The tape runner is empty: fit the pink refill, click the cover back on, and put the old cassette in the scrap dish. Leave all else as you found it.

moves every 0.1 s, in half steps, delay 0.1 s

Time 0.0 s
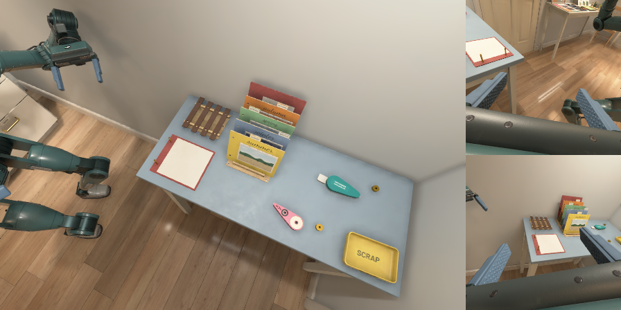C566 R394607282565529570574458448110e350653203 L385647375528538412404501471110e316679436

hold
R502500500
R507498497
R519496494502500502500
R533494490e515506515
R544492488502500502500e522510522
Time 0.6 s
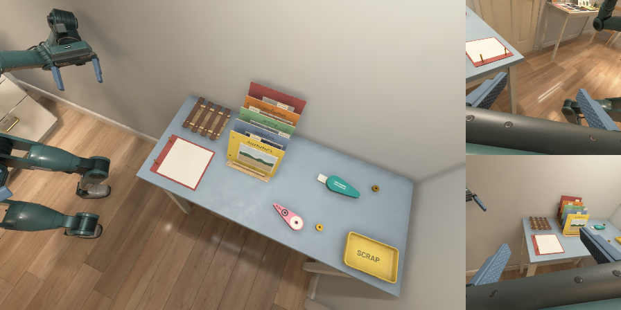C566 R397606281565529570575459448110e351654205 L385647375528538412404501471110e316679436

R556494485503500504500e528510527
R568500483503500506500e528510529
R579508485503500507500e531510535
R585518488502498510500e534510540
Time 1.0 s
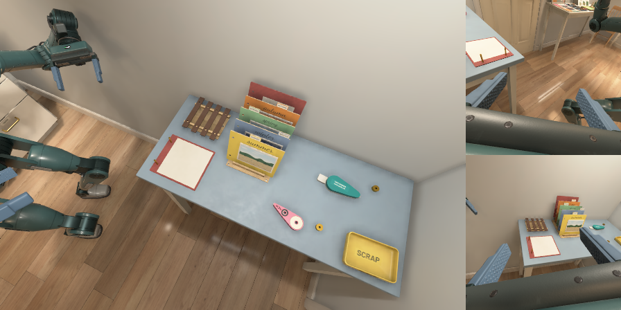C566 R411605278564530571576462447110e358656212 L385647375528538412404501471110e316679436

R590528493500496512500e537508546
R590540501498494513500e536508550
R589552510494492513500e537506554
R587564520493490516500e535506558
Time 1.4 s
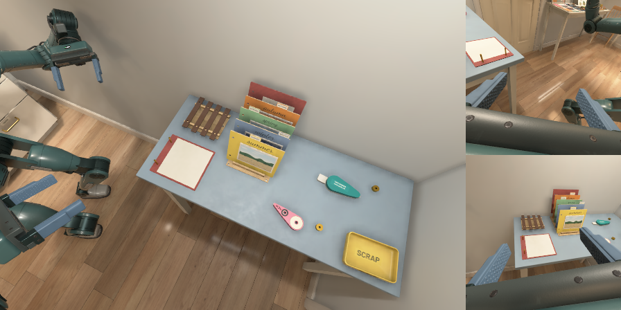C566 R430612277558535574581470451110e366658223 L385647375528538412404501471110e316678436

R581576532493488518500e534504561
R571584542491486518500e530502562
R558590550489482516500e528500562
R543592557489480516500e526498562
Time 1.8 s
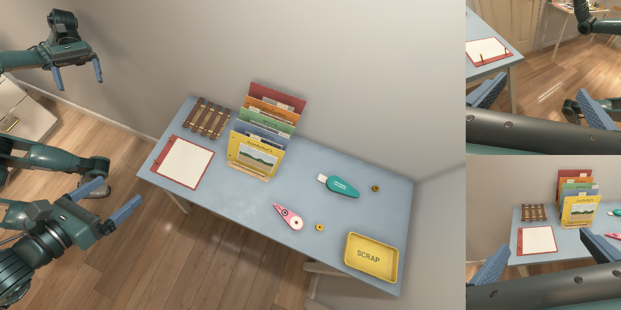C566 R447629284544546577590478461110e373658236 L385647375528538412404501471110e316678436

R532594561489478516500e522498561
R520586561489478516500e517494558
R509580559490480514500e516494554
R501574557490480512500e509496547
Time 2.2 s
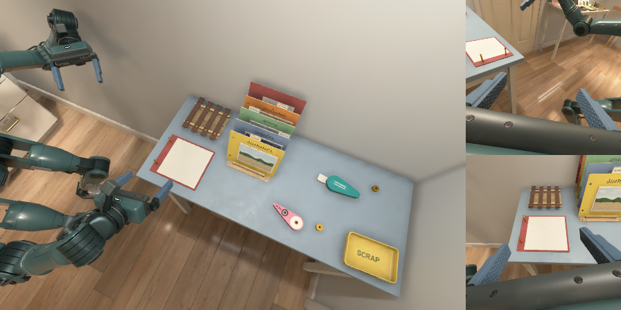C566 R453649298524557579597488479110e377656249 L385647375528538412404501471110e316679436

R493564550492482510500e509496539
R490552543494484509500e506494533
R490542534495486507500e505494528
R492530524495490505500e502496520
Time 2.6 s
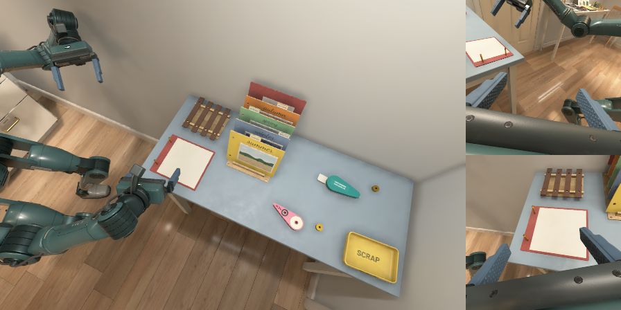C566 R452662308509562578600495493110e378655257 L385647375528538412404501471110e316678436

R494518513496494503500
R497506505
hold
R500500500
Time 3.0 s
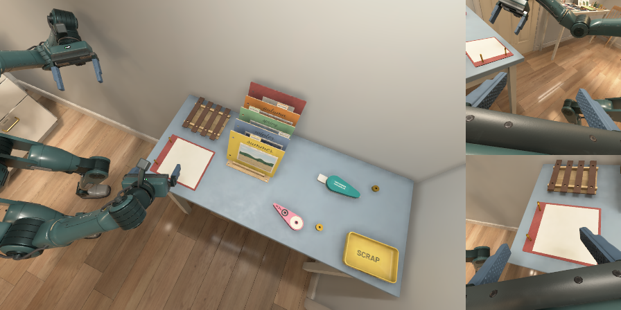C566 R451666311505564577600496497110e379655258 L385647375528538412404501471110e316679436

hold
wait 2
B501498501
B502496502
B503495503
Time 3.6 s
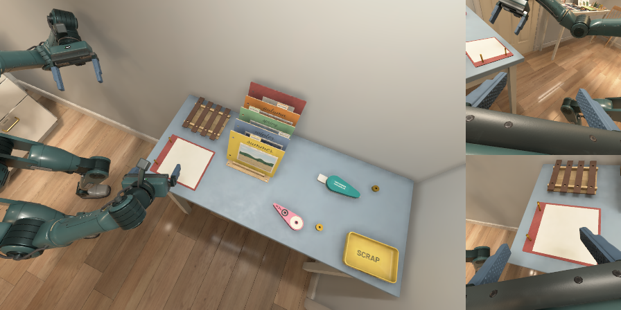C566 R451666311505564577600496497110e379655258 L385647374528538412404501470110e316679436

B503494504
B504492505
B505491506
B506489506
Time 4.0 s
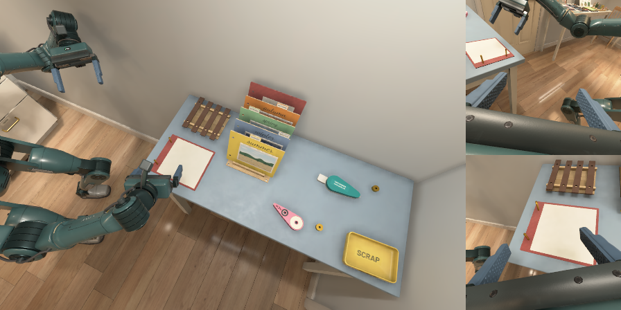C566 R453666310503564577600496499110e382655256 L386647372529538412405501469110e316679433

B506488507
B507486508
B508484509
B509483510
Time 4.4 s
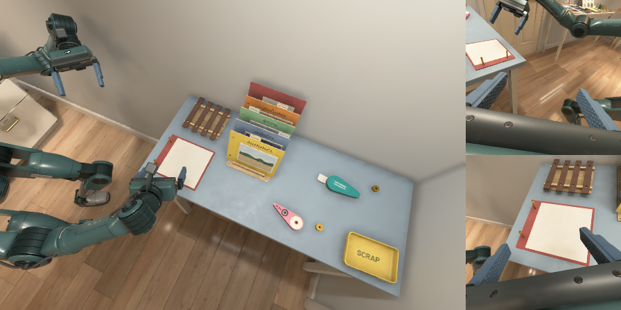C566 R457666308502564577600496501110e387655252 L388647369531538413406501467110e317679427

B509482511
B510481512
B511479513
B512478513
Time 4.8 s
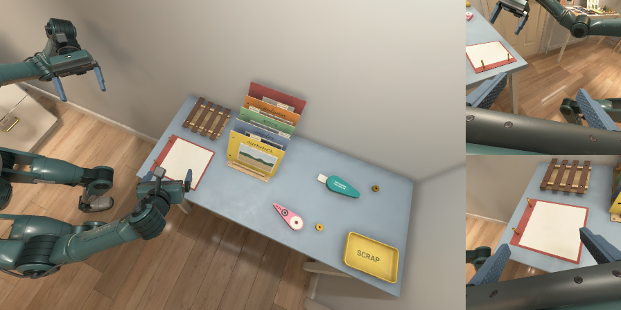C566 R462666305499564577600496505110e394655247 L391647364534538414407501463110e318679420

B512477514
B513476515
B513474516
B514473516
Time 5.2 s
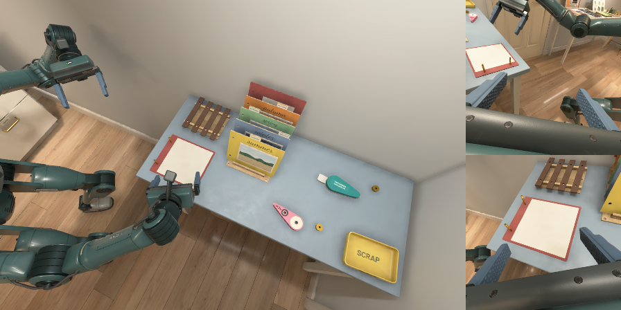C566 R468666303495564577599496509110e403655241 L395647358538538416409501459110e319679410

B515472517
B516471517
B516469518
B516468519
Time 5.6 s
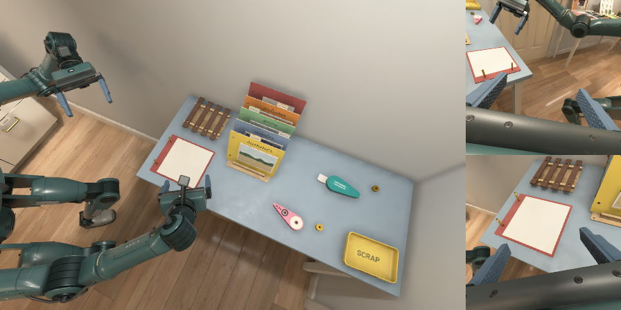C566 R476666299491564576599496515110e414655235 L400647350543538418411501454110e321679399

R500500500 B517468520
B518467520
B518466520
B519465521
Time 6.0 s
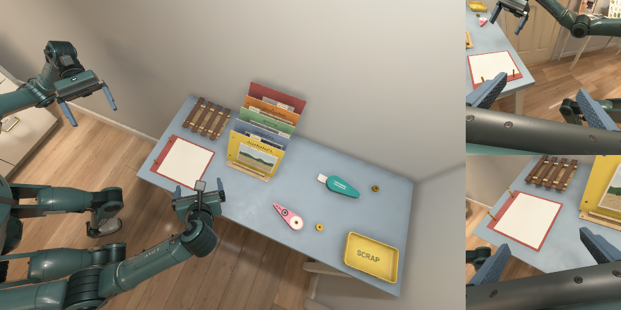C566 R485666296487564576598496521110e427655228 L406647343548538421414501449110e324679386

B519464522
B519464522
B520463522
B520463522
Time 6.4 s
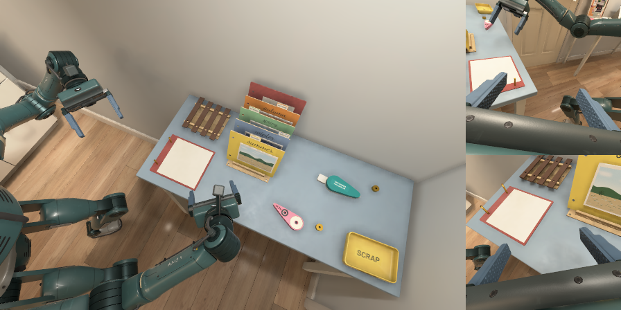C566 R495666293482564575596496527110e442655221 L413647334553538424418501443110e329679373

B521462523
B520462523
B521461524
B521461524
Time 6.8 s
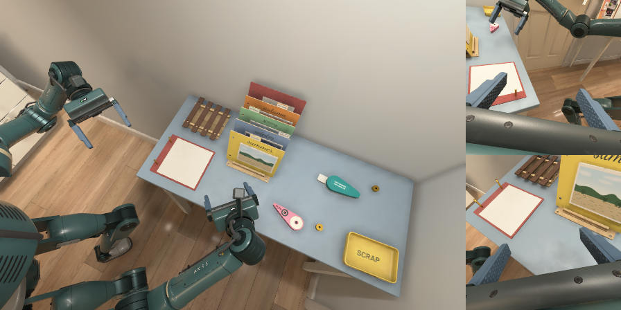C566 R506666291476564573594496534110e458655216 L421647326558538428422501438110e334679358

B521460524
B521460524
B521460524
B522460524
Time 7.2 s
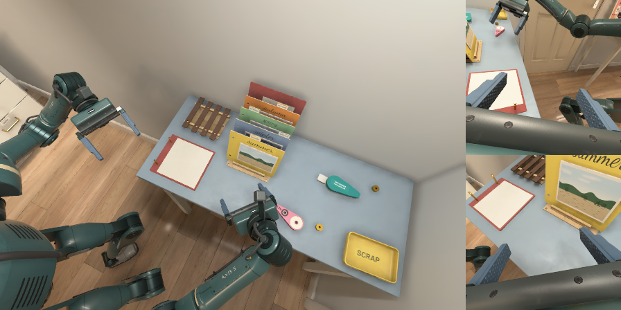C566 R517666290471564571591496541110e475655211 L430647319563538432427501432110e341679344

B522460524
B522459525
B522459525
B522460525
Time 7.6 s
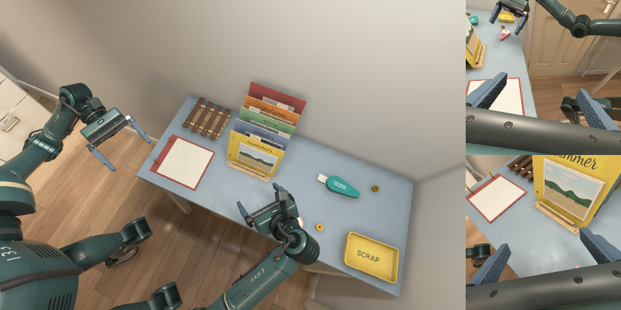C566 R529666289466564569588496548110e493655207 L440647311568538437432501427110e349679330

B522460524
B521460524
B521460524
B521461523
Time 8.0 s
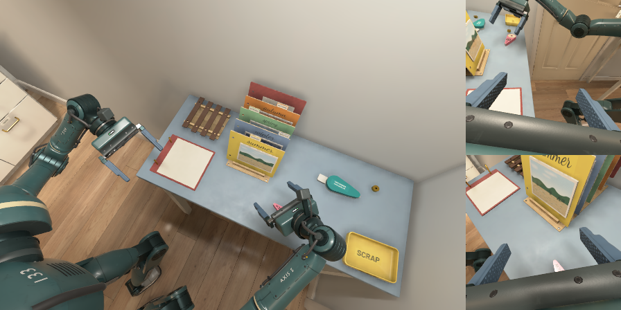C566 R540666290461564566584496554110e511655205 L450647305573538443438501422110e358679317

B521461523
B520462523
B520462523
B520462523
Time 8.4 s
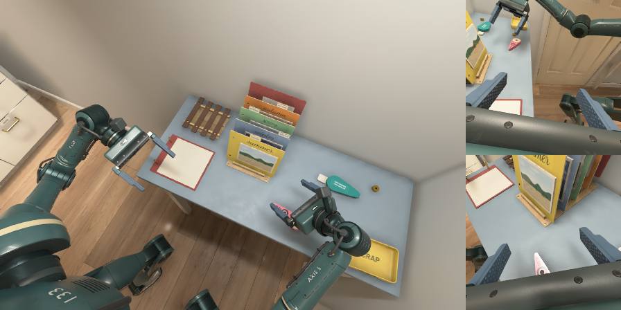C566 R551666291456564563580496560110e528655204 L460647300577538448443501418110e368679305

B520463522
B520464522
B519465522
B518466521
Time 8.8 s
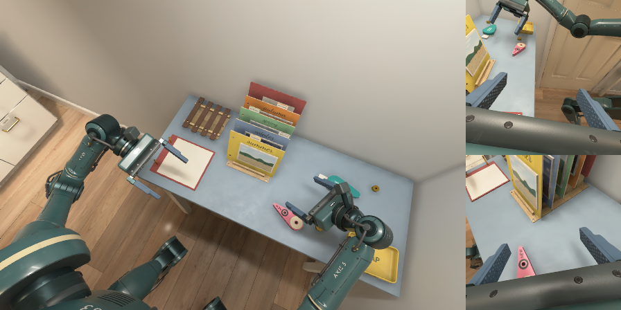C566 R562666293452564560576496565110e544655205 L470647295580538453449501414110e378679295

B518466520
B518466520
B517468520
B516469519
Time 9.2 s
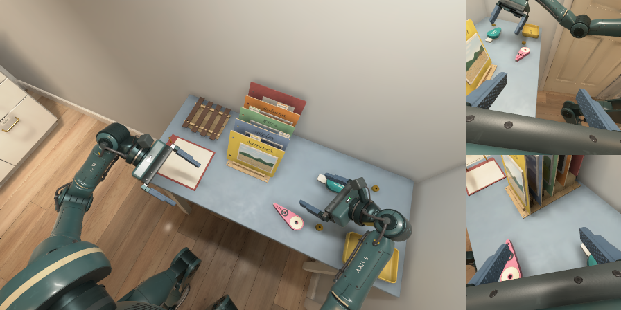C566 R571666295448564557572496570110e559655206 L480647292583538458455501411110e388679285

B516470518
B516471517
B515472517
B514473517
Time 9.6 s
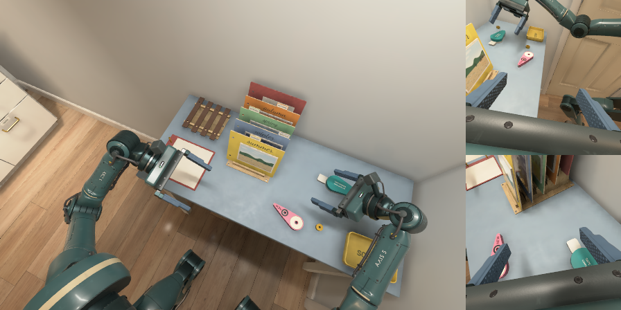C566 R579666298445564554568496573110e572655208 L488647289585538463459501409110e396679278

B514474516
B513475514
B512476514
B511478514
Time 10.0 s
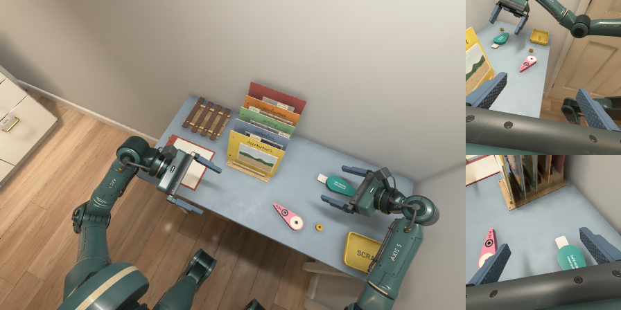C566 R586666300443564551564496577110e583655210 L495647287586538467464501407110e404679272

B511479513
B510480511
B510482511
B509484510
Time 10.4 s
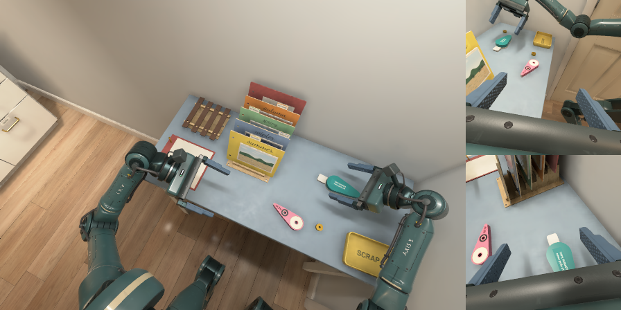C566 R592666302441564549561496579110e591655212 L501647286588538470467501406110e411679267

B508485509
B507486508
B506487508
B506489507
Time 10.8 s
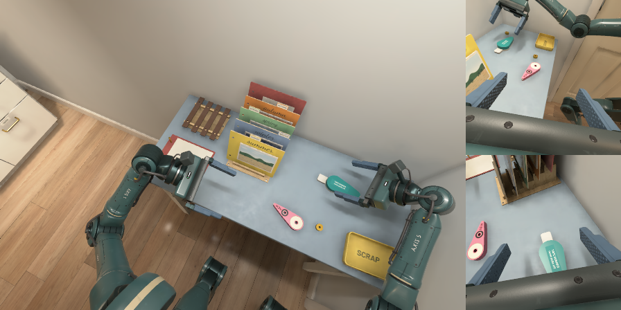C566 R595666304440564548559496580110e597655214 L505647286588538472470501405110e415679264

B505490506
B504492505
B503494504
B503495502
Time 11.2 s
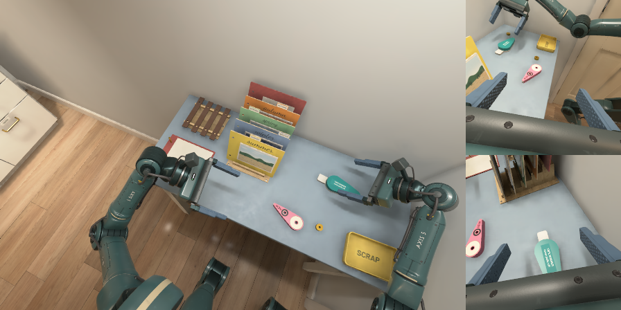C566 R597666305439564547558496581110e601655215 L508647285589538474471501404110e418679262

B502496502
hold
hold
hold
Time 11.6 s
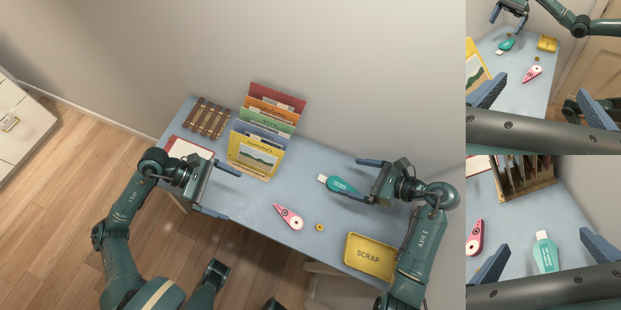C566 R598666305439564546558496582110e602655215 L508647285589538474472501404110e419679262

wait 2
L502500500
L506500499498500500500
L510500500496498503500
L516502501494498503500e512502510
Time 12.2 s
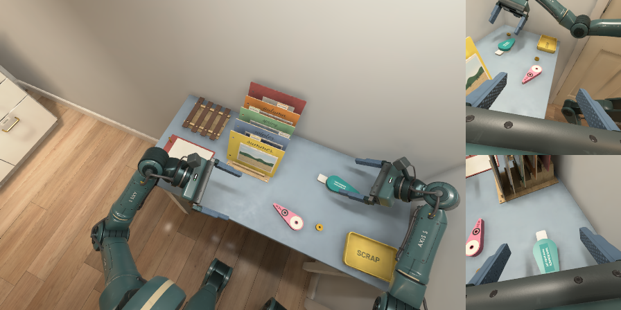C566 R598666305439564546558496582110e602655215 L509647285589538474472500404110e419678263

L524502499493498503500e521504514
L532502498491496504500e521502516
L536502497491496506500e522498520
L542502496489496508500e529498525
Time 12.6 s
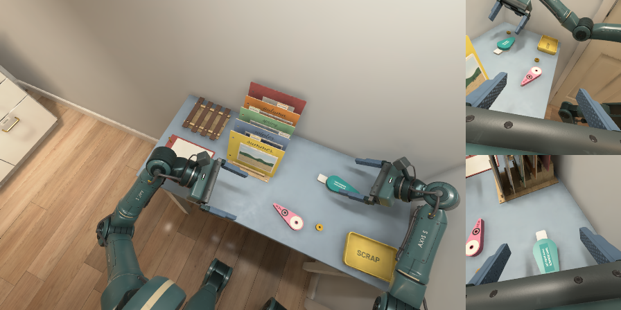C566 R598666305439564546558496582110e602655215 L515648285588539474474494404110e424678267

L548502495487494508500e531496527
L553502490487494508500e534494528
L557500487488494510500
L563500486488492512500
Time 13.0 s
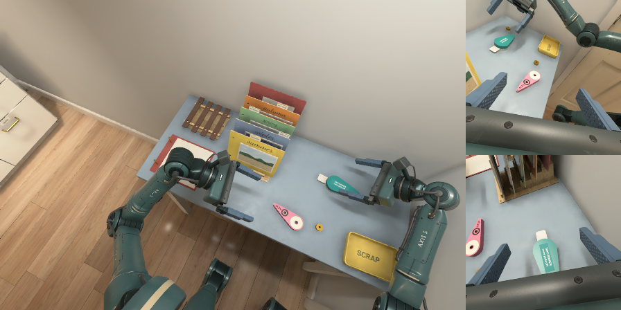C566 R598666305439564546558496582110e602655215 L526648283586543473478483404110e432677273

L566500482488490512500
L567500477490490512500e543476535
L567500475492490514500e544466539
L567500475495488515500e548460540
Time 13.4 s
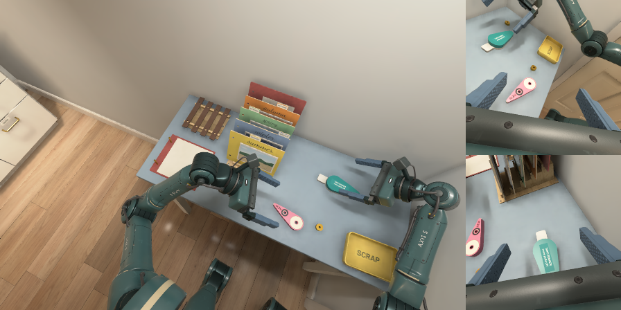C566 R598666305439564546558496582110e602655215 L541648279583549475487473405110e442671281

L566502471494488513500e549460535
L565504469496486513500e547456534
L562506470501484514500e547446534
L556508471505482513500e547440532
